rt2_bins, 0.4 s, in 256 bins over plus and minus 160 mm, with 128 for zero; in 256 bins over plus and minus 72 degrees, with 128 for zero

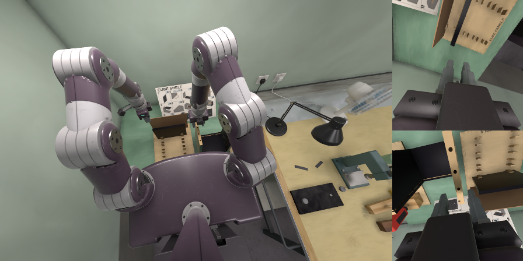R 365 -88 1114, 1 0 -100, 0 100 0, 40. L 433 182 1145, -1 1 -100, -98 -18 0, 19. Base. Camera 2 -10 1840, 41 -8 -91, -18 -98 0

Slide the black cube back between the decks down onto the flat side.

0 128 128 128 128 128 128 146 170 78 74 128 128 115 204 128 128 128
